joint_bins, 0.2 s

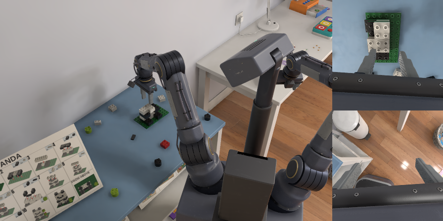R joints -11 21 16 96 -32 53 20, 509 -82 220, 37 13 -92, 33 -95 -1, 110. L joints 14 21 -34 86 -3 62 105, 380 525 117, 0 0 -100, 52 85 0, 45. Torso joints 413. Base. Camera -766 27 1193, 69 24 -68, 30 -95 -3

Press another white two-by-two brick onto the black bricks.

128 128 128 128 128 128 128 254 126 150 137 102 133 137 122 107 128 128 128 128
